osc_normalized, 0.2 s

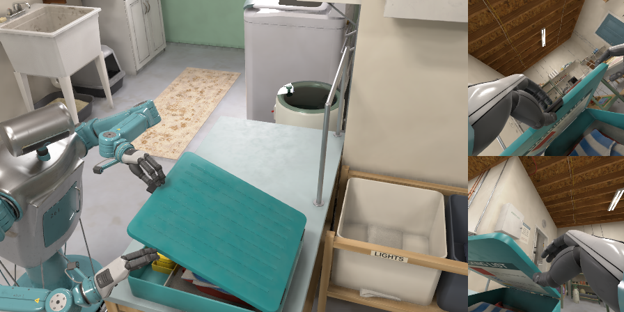R 743 -308 1037, 49 82 -29, 59 -7 80, 36, tips 15 21 125, 21 72 126, 4 72 125. L 659 -83 1085, 72 -27 -64, -60 22 -77, 18, tips 15 -31 124, 21 -63 125, 4 -63 125. Base. Camera 1222 -974 1893, -28 77 -57, 95 31 -4

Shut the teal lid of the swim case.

[-0.035, -0.068, 0.015, 0.000, 0.000, 0.000, 0.25, 0.000, 0.000, 0.000, 0.000, 0.000, 0.000, 0.000, 0.000, 0.000, 0.000, 0.000, 0.000, 0.000, 0.000, 0.000, 0.71, 0.000, 0.000, 0.000, 0.000, 0.000, 0.000, 0.000, 0.000, 0.000, 0.000, 0.000, 0.000]
